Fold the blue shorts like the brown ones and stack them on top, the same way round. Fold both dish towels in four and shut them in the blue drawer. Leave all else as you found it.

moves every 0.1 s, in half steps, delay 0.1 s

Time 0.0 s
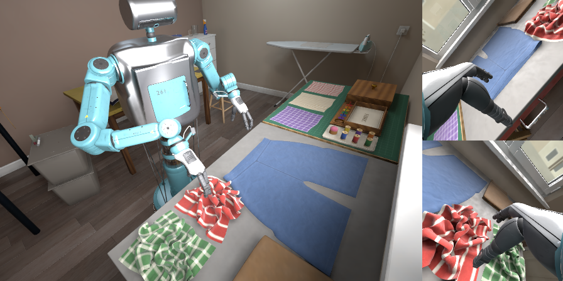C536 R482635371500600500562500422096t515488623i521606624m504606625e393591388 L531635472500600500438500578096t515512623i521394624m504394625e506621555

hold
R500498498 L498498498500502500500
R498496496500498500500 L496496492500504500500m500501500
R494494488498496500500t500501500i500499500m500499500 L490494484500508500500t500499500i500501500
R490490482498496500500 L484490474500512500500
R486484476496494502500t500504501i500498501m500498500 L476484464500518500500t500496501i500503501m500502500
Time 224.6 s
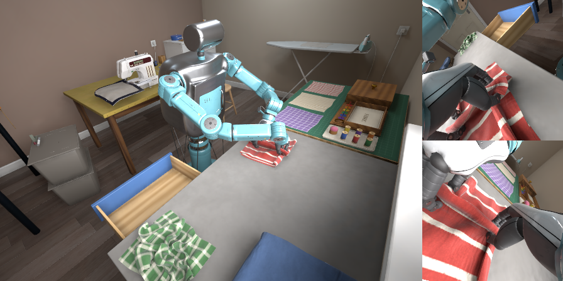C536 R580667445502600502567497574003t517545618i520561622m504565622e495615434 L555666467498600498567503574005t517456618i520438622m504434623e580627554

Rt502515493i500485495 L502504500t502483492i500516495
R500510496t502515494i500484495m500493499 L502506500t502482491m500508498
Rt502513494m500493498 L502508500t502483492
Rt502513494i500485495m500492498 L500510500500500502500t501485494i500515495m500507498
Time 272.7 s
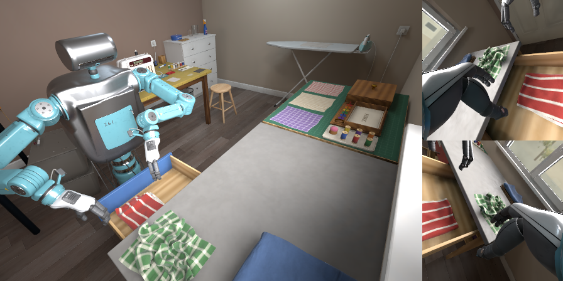C536 R394644345505600500599495485070t515504625i521589626m504590625e299606364 L435644400501600496472504596070t515495624i521411626m504411625e461611489

R514502516 L512500516 B500490500
R512502518 L512502518 B500489500
R514500522 L514500520 B501488500
R516500522 L518500522 B501487501
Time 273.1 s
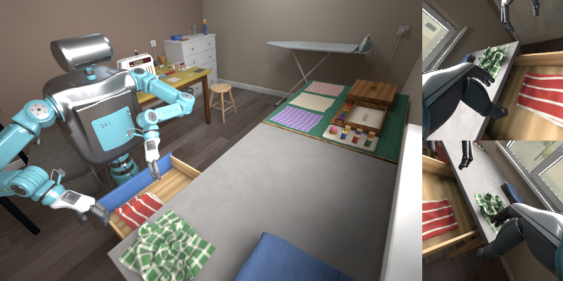C536 R394644345505600499599495485070t515504625i521589626m504590625e298607361 L434644400501600496472504596070t515495624i521411626m504411625e460610489

R518500522 L518500522 B500486501
R518498524 L518500524 B500485500
R518498526 L518500526 B501484500
R518502526 L518502526 B501484500
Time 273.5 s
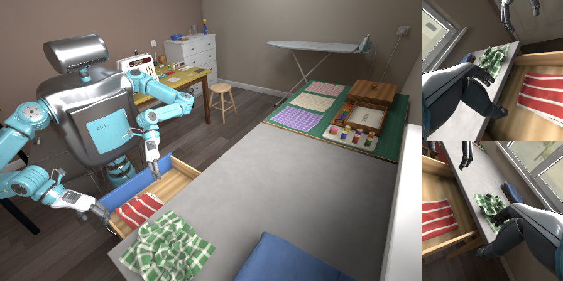C536 R395644345505600499599495486070t515504625i521589626m504590625e298609355 L434644400501600496472504596070t515495624i521411626m504411625e459610490

R520502526 L520500526 B501484500
R520500528 L520498526 B501484500
R520498528 L520500526 B501484500
R520500526 L520502526 B500484501
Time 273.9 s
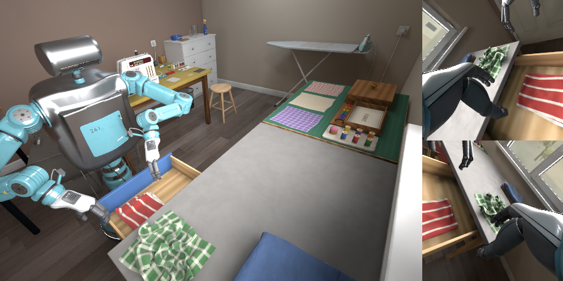C536 R395644345505600499599495486070t515504625i521589626m504590625e298611349 L434644400501600496472504596070t515495624i521411626m504411625e457611491

R518500526 L520500526 B500484501
R518500526 L518500526 B501484500
R518500524 L518500524e510490530 B501485500
R518500522 L518500522 B501486500
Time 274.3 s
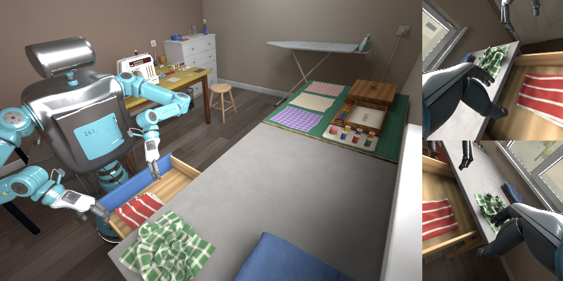C536 R395644345505600500599495486070t515504625i521589626m504590625e298614344 L434644400501600496472504596070t515495624i521411626m504411625e455610492

R516500524 L518500524 B501487500
R516500522 L516502522 B500487500
R514500518 L514500518 B500488500
R512498518 L512498516500502500500 B500490500
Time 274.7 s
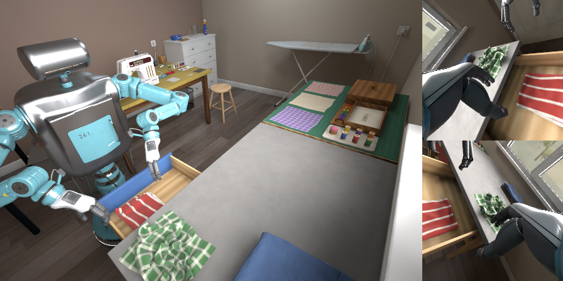C536 R395644345505600500599495486070t515504625i521589626m504590625e299616339 L434644400501600496472504596070t515495624i521411626m504411625e452609493

R512500516 L512500514 B501491500
R510502514 L510502514 B501492501
R506502508 L508500510 B500494501
R506500508 L506498508 B500495500
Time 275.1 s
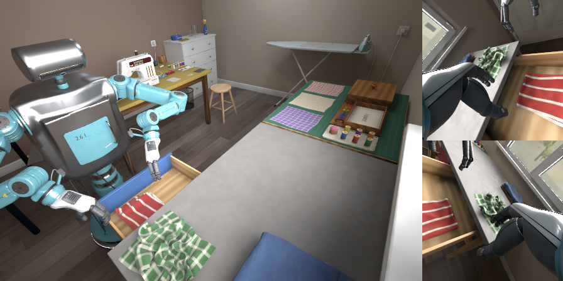C536 R395644345505600500599495486070t515504625i521589626m504590625e300617336 L434644400501600496472504596070t515495624i521411626m504411625e451609493

R506498508 L504498508 B500496500
hold
hold
hold
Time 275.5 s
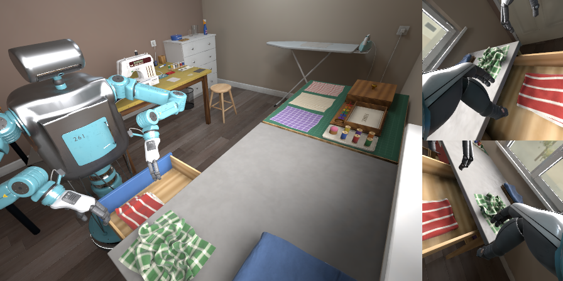C536 R395644345505600500599495486070t515504625i521589626m504590625e300618335 L434644400501600496472504596070t515495624i521411626m504411625e450608494

R504502496500502498500t500499500i500501500 L502502494498498500500t500501500i500499500
R510506490500504498500t500497500i500503500m500502500 L506506484498494498500t500503500i500497500m500497500
R518512484498510496500 L512512470496488498500
R528518476498514492500t500496500i500504500m500504500 L516518456492482496500t500503500
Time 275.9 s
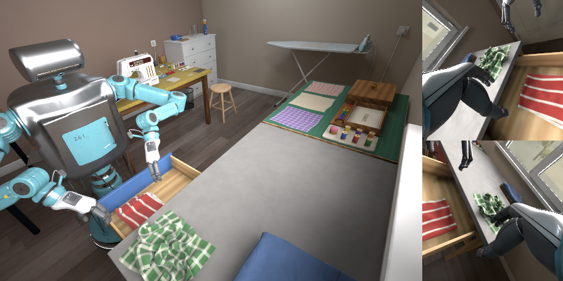C536 R396645344506600499599494484073t515503625i521591626m504590625e301618335 L435645398502600495470505595073t515497624i521409626m504409625e449609493

R534522470498516490500i500503500m500504500 L520522446490478496500t500504500i500497500m500497500
R536524468496518490500t500496500i500504500m500504500 L522522442490476494500
R536524468496518490500t500496500i500504500m500504500 L522522440490476494500t500505500i500495500m500495500
R536522468496518490500t500496500i500504500m500504500 L522524442490476494500t500502500i500497500m500497500
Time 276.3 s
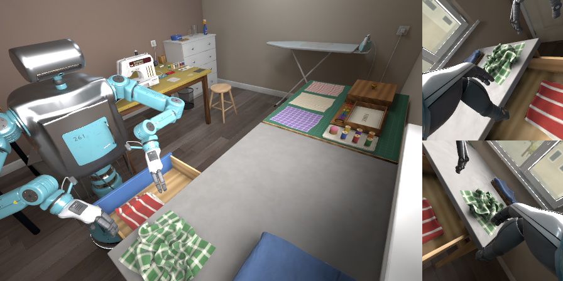C536 R404650338512599496595487472082t515498625i521595626m504595625e304622337 L440649386506599489455512588080t515501624i521406626m504406625e447613484

R534522468496518490500t500496500i500503500m500504500 L520522444490478496500t500504500i500495500m500495500
R530520472496516492500i500503500m500504500 L518518450490482496500
R522514480498512494500 L514514464494486496500t500503500i500497500m500497500
R514508488498506496500 L508510478496490496500
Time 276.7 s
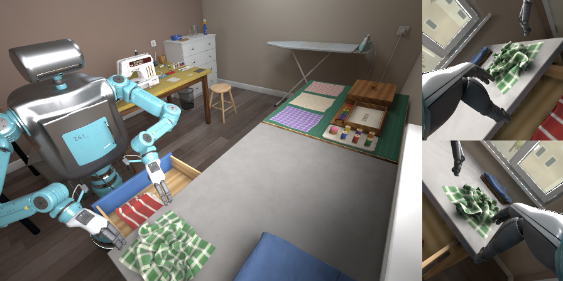C536 R411654331518598492590481461091t515494625i522600626m504600625e308626340 L444654374511598484443519580090t515505624i521400626m504401625e442618474

hold
hold
R500500500
L500500500
hold
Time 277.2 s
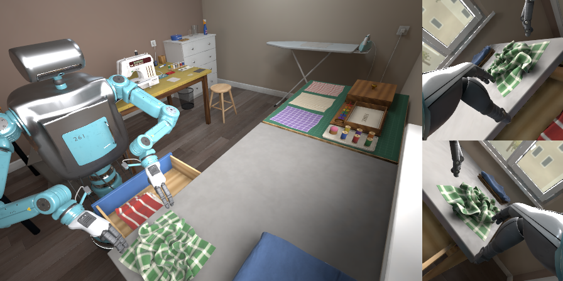C536 R412655330519598491589479460092t515494625i522601626m504601625e310627341 L445655372513598483441521578091t515506624i521399626m504400625e440619471

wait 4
R502504498 L502504496
R504510496 L502510492
R506520494502502500500 L502520488e496500490
R506528492 L502528484
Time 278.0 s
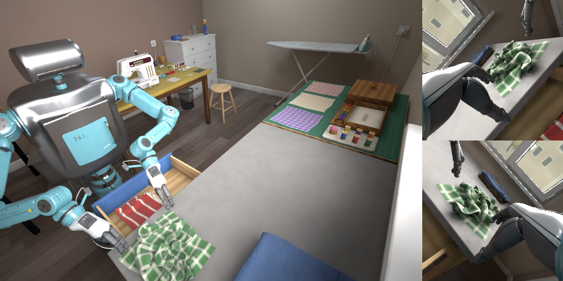C536 R413656330519598491589479460092t515494625i522601626m504601625e310627341 L445656371513598483441521578091t515506624i521399626m504400625e440619471

R506532492 L502532484
R504536494 L502536490
R502536498 L502534496
R502534500 L500532498
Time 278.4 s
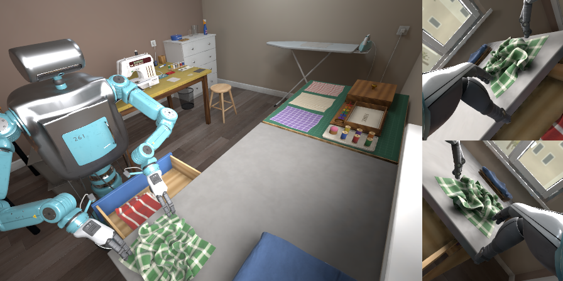C536 R414663328519598492589480459092t515494625i522601626m504601625e310629343 L446663369513598484441521578091t515506624i521399626m504400625e438621468

R500524500 L500526500
R500516500 L500516500
R500508500 L500508500
hold
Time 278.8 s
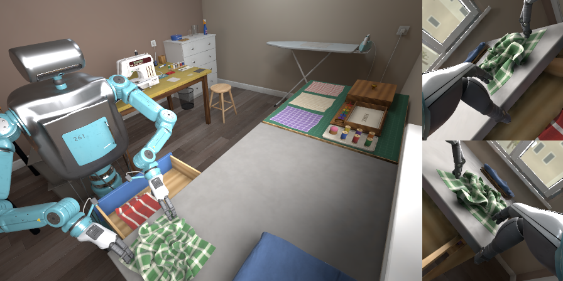C536 R414668328519598492589480459092t515494625i522601626m504601625e310631344 L446668369513598483441521578091t515506624i521399626m504400625e436623468

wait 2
R500500500 L500502500
R500504500 L498504500500500502500
R500506500498500500500 L498506500
R500506500 L500504500
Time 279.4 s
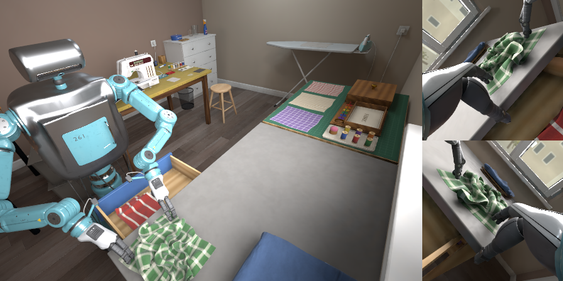C536 R414668328519598492589479459092t515494625i522601626m504601625e310632344 L446668369512598483440521578091t515506624i521399626m504400625e436624468

R502504500 L500504500
R502506498 L502506500
R500506500500500498500t500501500i500499500m500499500 L500506500498500498500t501498500m500501500
R496508504498500494500t500512502i499492501m500495500 L496506502496500496500t501492501i500504501m500503500
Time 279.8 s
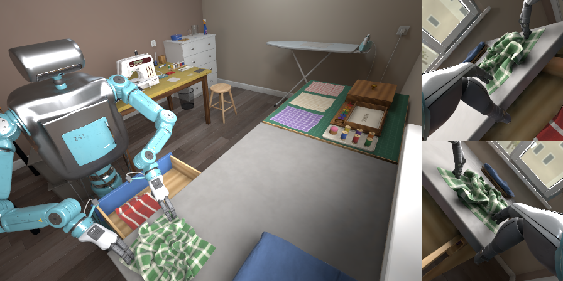C536 R414669328519598491589479459092t515494625i522601626m504601625e310632345 L446669368512598483441521578092t515506624i521399626m504400625e436624469

R492508506498500492500t500502500i500497500m500497500 L492508506494500496500t500499500i500502500m500501500
R490508508496500492500t500511502i499492502m501494501 L492508508494500496500t500490501i499507501m500505500
R490508508496500492500t501521501i500485502m501491501 L492508508494500494500t500501499i500500499m500503500
R492508508496500492500t502536498i499475501m501486500 L494508506492500494500t500499500i500501500m500502500
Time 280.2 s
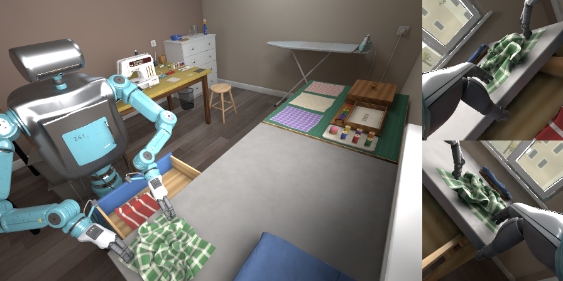C536 R413670329525596488587473460084t515499626i521598626m504599625e307634346 L445669369516596479441527576086t515502625i521401626m504401625e435626471

R492510508496500492500t502536496i499474500m500486499 L492508506492500496500t500489500i500508501m500505500
R492512508498500492500t502537493i499475498m500488498 L492508506494500494500t500501500i500502500m500503501
R494512506498500494500t502535492i500477497m500490499 L494508504494500494500t500501500i500504500m500504501
R496512504496500494500t502527493i500482497m500494499 L496510506492500494500t500502499i500499499m500501500
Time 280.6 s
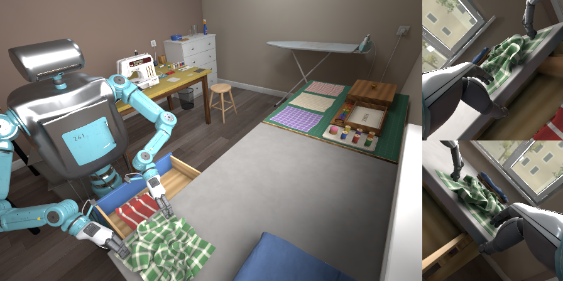C536 R411669331532593485585465461056t515514626i520585627m504585625e302636348 L443670370520594473443534575074t515494625i521405626m504405625e434629474

R496512504496500494500t502522494i501481496m500492500 L496508506492500496500t500488500i500506501m501506500
R496510504496500494500t501521494i501482496m500488499 L494508506494500496500t500501500i500501500m500502500
R496510506496500494500t501516496i501486498m500491500 L494508504494500494500t500501500i500505500m500505500
R494510506498500494500t499501499i500499500m500502501 L494508504492500494500t500496500i500505500m500503500
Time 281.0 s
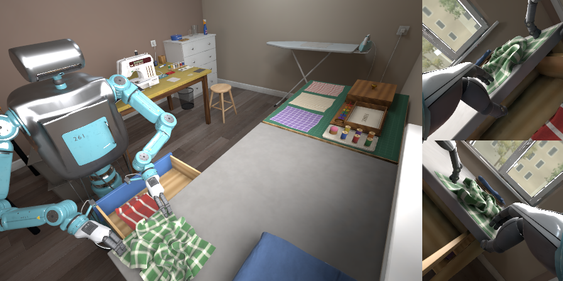C536 R410669332539591482582458462039t516522624i521575625m504577624e298639351 L442671371524591467444541572071t515492625i521406626m504406625e433632476

R494512506498500494500t499493500i500506501m500505501 L494508504492500494500t500501499i500501500m500502500
R494512506496500494500t499483501i500514501m500512501 L494508506494500494500i500501500
R492510508496500494500t499490501i500506500m500503501 L492508506494500494500t500492500i500510501m500506500
R492508508496498494500t500490500i500508499m500507500 L492506506492500494500t500499500i500502500m500502500
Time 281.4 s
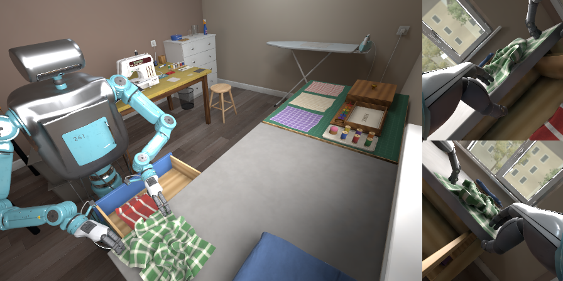C536 R409670333544587480579452463046t515518624i521578626m504579625e295642354 L441672372529588462446547570072t515494625i521407625m504407625e431635479

R494504506496500492500t500498500i501502499m500501500 L492506506492500496500t500498500i500505500m500505500
R494504508496500490500t500495500i501505500m500504500 L494506506494500496500t500498500i500502500m500502500
R494504508496500490500t500499500i500501500m500501500 L494506506494500494500t501485499i500510501m500506500
R494504506496500492500t500499500m500499500 L494506508492500494500t500500499i500502500m500502500
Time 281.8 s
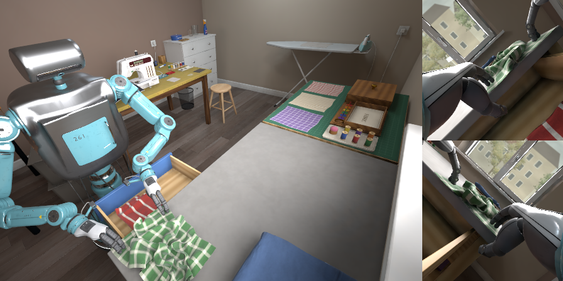C536 R407671335549584477576446465060t515510624i521585625m504585625e292644358 L439672373532584457448554567066t515491625i521410625m504410625e430638481

R494504506496500492500t500504500i499497500m500499500 L492506508492500494500t500502500i500503500m500505500
R494504506496500490500t501512499i500492500m500496499 L494508506494500494500t500498500i500500499m500502500
R494506506496500490500t500501500i500498500m500499500 L494506504494500494500t501484498i500508500m500506499
R496506506496500492500t500510499i500492500m500495500 L492506504492500494500t500501500i500501500m500502500
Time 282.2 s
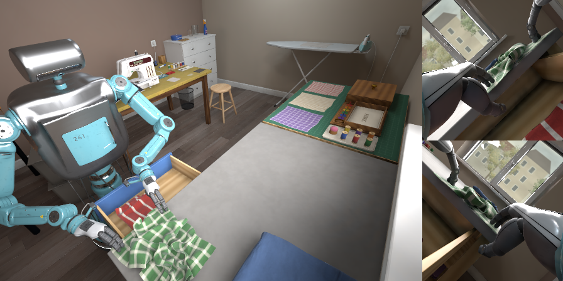C536 R406672336555580475573440467056t515512624i521583625m504584625e290647363 L438672374536580452451560564061t515488624i521412626m504412625e428640483

R496506506496500492500t499497500i500499500m500497500 L492506506492500494500t500504500i500505500m500505500
R494506506496500490500m500497500 L494506506492500494500t499509501i500505500m500505501
L496506504494500496500i500505500m500505500
R498506502498500498500i500499500 L500508500t500498500i500502500m500501500
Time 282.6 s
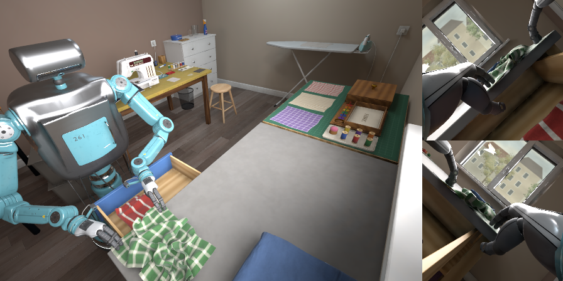C536 R405672337560575473568434469051t515515624i521581625m504581625e288651369 L437673375540575447454566560055t515485624i521415625m504415625e425642485

R502506500m500498500 Lt501489499i500507500m500503499
Rm500497500 Lt500501500i500502500m500502500
Ri500498500 Lt500496500i500504500m500503500
Lt499506500m501504500
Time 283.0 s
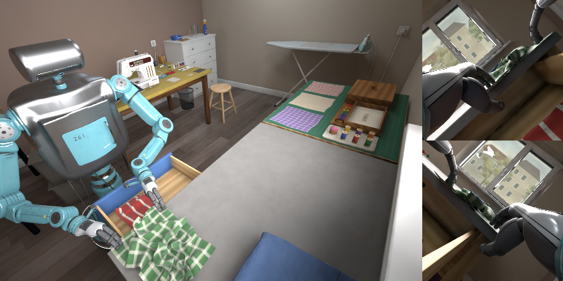C536 R405672337561574472567432470053t515513624i521581625m504582625e288651371 L437673375541574446455567558049t516480624i521416625m504416625e425643485

Rm500497500 Li500505500m501505500
R500504500502500500500t501502500m500499500 L500506500t500503500
Rt501510500i500494500m500497500 L500506500502500500500t500493500i500504500m500502500
R500502500t500503500i500496500m500495500 L498504500t500498500i500499500m499500500
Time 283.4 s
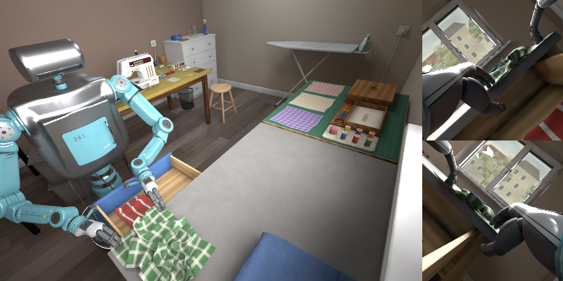C536 R405672337562573472567432470053t515514624i521581625m504582625e288652371 L437673375541574446455568558053t515485624i521417625m504417625e425643485

R502500500502500502500t501512498i500491499m500495499 Lt501490499i500507500m500504500
R502500502t500499500i500498500m500498500 L498502500t501481496i500516498m500509498
R500500502t500501500 L498500500t500501500i500505500m501505500
Rt500509499i500492499m500495499 Lt499504501i500498500m500505500
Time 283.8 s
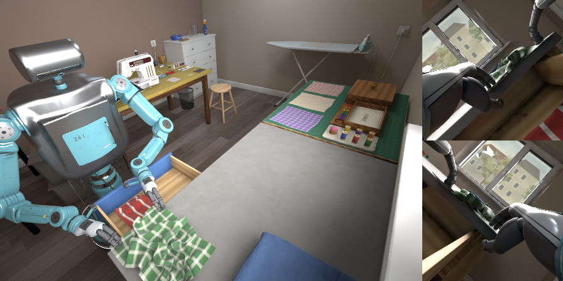C536 R405672338561574472567433469042t516522624i521578625m504579625e288651371 L436672375541574446455568558035t516471623i521421625m504421625e425643485

R500500500t500499501i500498500m500498500 L500504502m500504501
R500498500t500500501i500495500m500495500 L500502500t500502501
R500498500i500496500m500496500 L500500500
Rt500501500m500495500 Lt501496499i500504500m500502499
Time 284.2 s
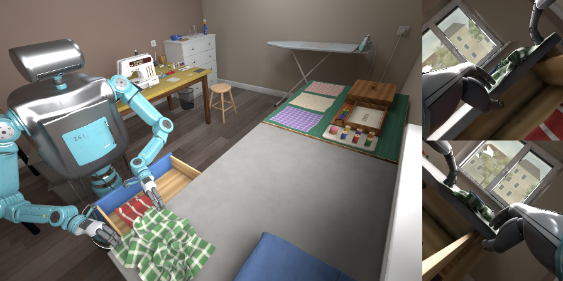C536 R405671338561574472567433469039t515522624i521576625m504577625e288651370 L436672375541574446455567559044t515479624i521417625m504422626e425643485

R500498502i500495500m500495500 L500500500t501483496i500513499m500507498
R500498502t500504500m500495500 L498500500t500496500i500504500m500506500
Ri500496500m500495500 L498498500i500506500m500505500
R500498500t500504500i500495500m500494500 L498500500t499504502i500505500m500505500
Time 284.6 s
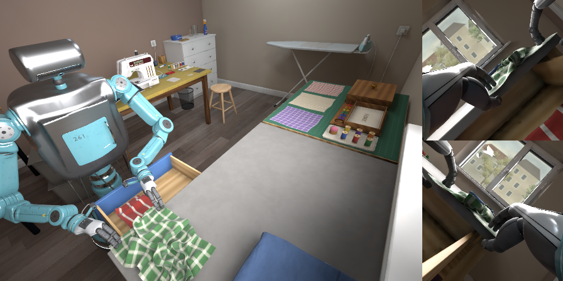C536 R405671338561574472567433469033t515524624i521572625m504573626e288651370 L436671375541574447455567559030t516470623i521424625m504425625e425643485

R500498502i500495500m500494500 L500500500i500510500m500506500
Rt500504500i500495500m500494500 L498498500t500497500i500508500
R502500502t500504499i500496499m500497499 Li500506500m500506500
R500500500t501515496i500489497m500493497 L498502500t500496500i500507499m500507499
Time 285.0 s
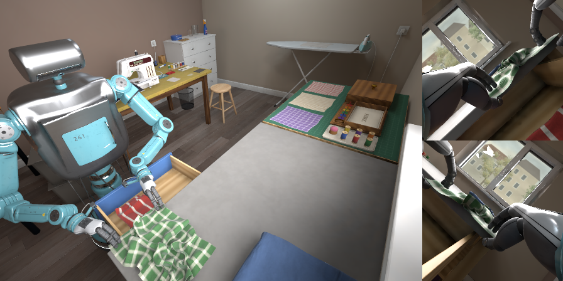C536 R405670338561574472567433469025t516528625i521568626m504569626e288651370 L435670375541574446455567559027t515472624i521430626m504429626e425643485

R500498500t500501500i500497500m500495499 L500502500i500507499
R500498500t499501501i500497501m500495500 L500500500t500497500i500507499m501507499
Rt499497502i500503501m500497501 Lt500497500i500507499m501506499
R502500500t499501501m500495500 L500502500t500496500i500506500m500506500
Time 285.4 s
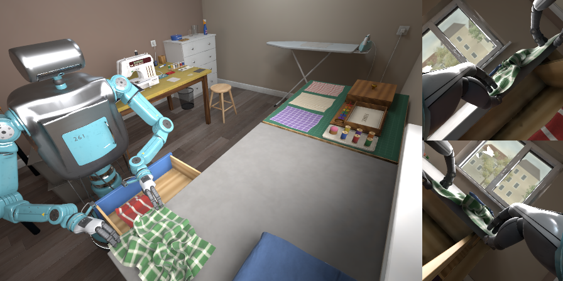C536 R405669338561574472567433469016t515533624i521564626m504564625e287651369 L435670375541574446455567559019t515468624i521434626m504434626e425643485

R502498500t500503500m500494500 L500502500i500506500m500506500
R504498500t500504500m500494500 L500502498t500496500i500507500m500506500
R504500498t500503499i500497499m501497499 L502502498i500507499m500508499
R504500498t502519493i499486496m501493496 L502502498t500496500i500509499m500503499
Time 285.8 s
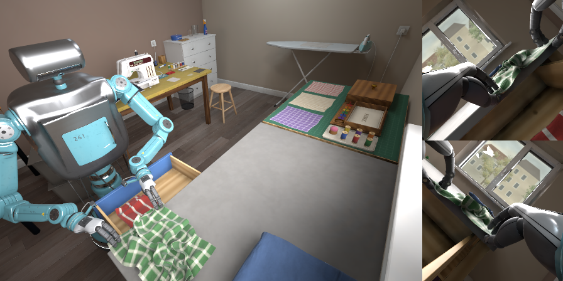C536 R406668338561574472567433469013t515536624i521566626m503561626e288650369 L435669374541574446455568559011t515464624i521438627m504437627e425642485

R504500498t504532484i499476491m501488493 L502502498t500496500i500504499
Rt505536479i499475489m501486493 L502504498t500496500
Rt504530482 L502504498t500495500m500500499
Lt500494500
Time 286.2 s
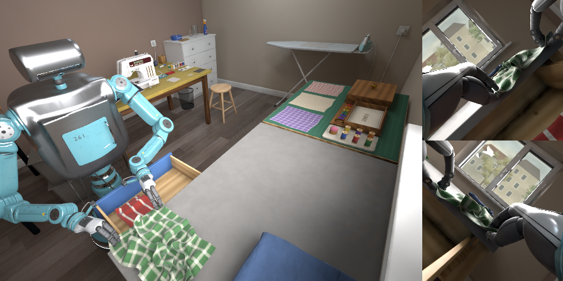C536 R406668338561574472567433469000t516544622i521559624m505558624e288650368 L436668374541574446455567559006t515461625i522440626m504439626e425642485

Rt504530482 Lt500493499
Rm499487494
Lt500491497i499508497m500503499
Ri499477489 Lt502477489i498519493m501508497
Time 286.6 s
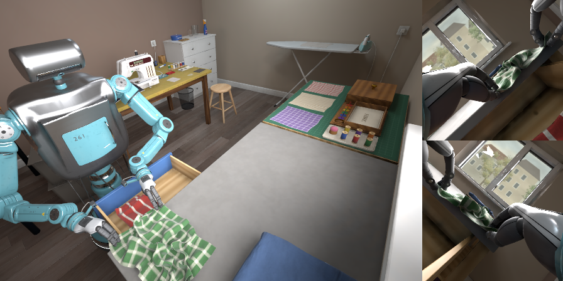C536 R406668338561574472567433469000t516545622i520559624m504558624e288650368 L436669374541574446455567559003t516457625i522439626m504439625e425642485

Rt505531481 Lt504465479i498528487m501512494
Lt505463476i498531485m501513494
Rm502486494
hold
R502500500 L502504500
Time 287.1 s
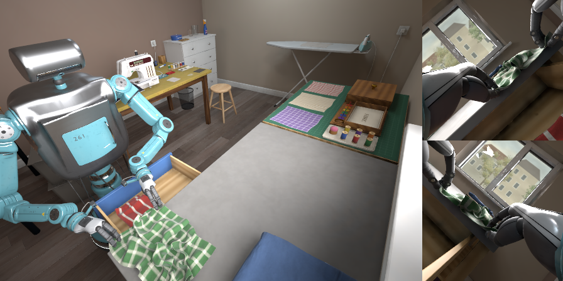C536 R406668338561574472567433469000t518544622i524559624m503558625e288650368 L436668374541574446455567559000t517453623i522440626m505443624e425642485

R502498500 L502502500
R500492500 L500496500
R500486500 L500488500
R500480500t503532481m501486493 L500482500
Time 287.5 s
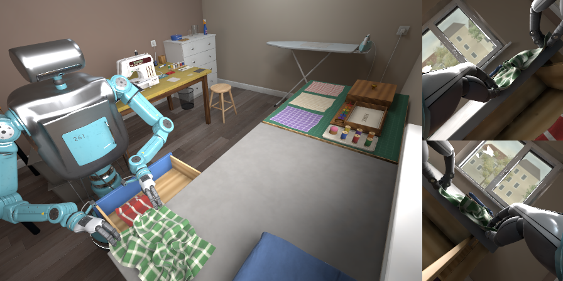C536 R406667338561574472567433469000t518544622i524559624m504558625e288650368 L435668374541574447455567559000t517453623i522440626m505444624e425642485

R498478502 L500478500
R498478502 L500478502
R498480502 L498478502e510490498
R500484500 L498484500
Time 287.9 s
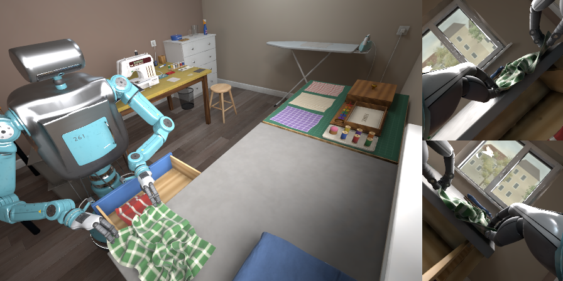C536 R406662338561574472567433469000t518544622i524559624m504558625e288649366 L435663374541574447455567559000t517453623i522440626m505444624e427641485

R500488500 L498488500
R500494500 L500494500
hold
hold
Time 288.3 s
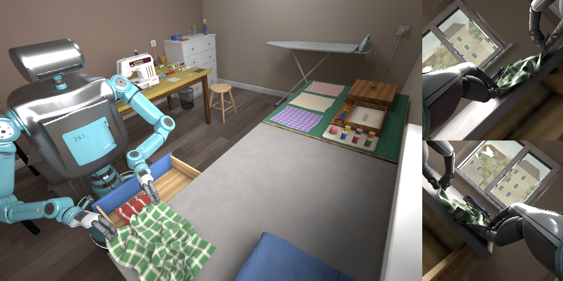C536 R406660339561574472567433469000t518544622i524559624m504558625e287648364 L435661374541574447455567559000t517453623i522440626m505444624e428640485

hold
R500496498500502500500 L502496500502500500500
R502490498 L504490500502498498500
R504482496496502502500 L506480500504496496500
R506474496494502506500 L506474500506496496500
R506466494494504508500 L510464500508496496500
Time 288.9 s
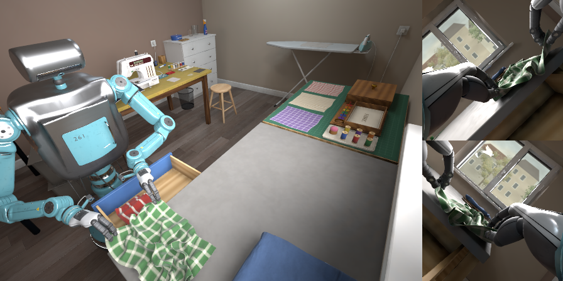C536 R406658338560574471567433469000t518544622i524559624m504558625e288648364 L436659374543575449455567559000t517453623i522440626m505444624e428639484

R508460492492506508500 L514458500508496494500
R510456492490506508500 L514454500508494492500e518476482
R512454492490506506500 L516454500510494492500
R512454490492506506500 L518452502508494494500
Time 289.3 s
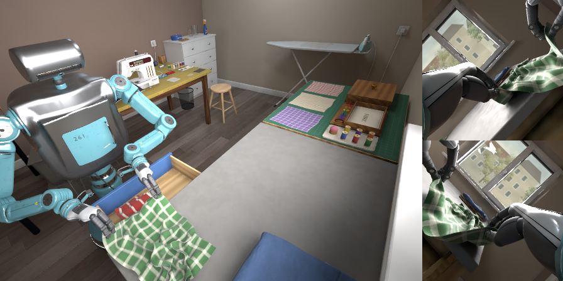C536 R408650336555576464570435470000t518544622i524559624m504558625e293645359 L439650375547575455456565562000t517453623i522440626m505444623e431636481

R512454492496504506500 L520452502506496496500
R512454492e528480472 L520452502504496500500
R512456490502502502500e528480474 L522454504
R514454490e530482478 L524456504500498502500
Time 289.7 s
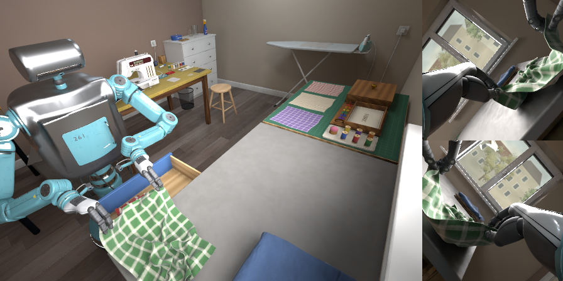C536 R410640334551576460571437471000t518544622i524559624m504558625e299642354 L443640375551576460455563563000t517453623i522440626m505444623e435631478

R514454492502502500500e532484482 L524454504500498504500
R514454494504502500500e532482484 L524454506500498504500
R514454494504502500500e534482484 L524454506500498502500
R516456494502502502500e534482486 L526456506500498502500
